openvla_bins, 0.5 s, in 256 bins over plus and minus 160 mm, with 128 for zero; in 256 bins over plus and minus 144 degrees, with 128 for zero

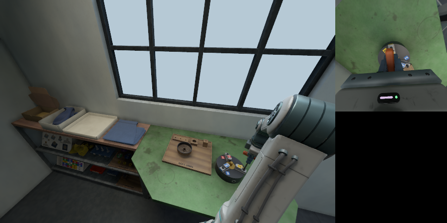R 441 262 658, 0 84 54, -66 41 -63, 15. Base. Camera 735, 0 -85 -53

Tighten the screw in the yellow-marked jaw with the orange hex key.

128 129 127 128 175 158 0 128 128 128
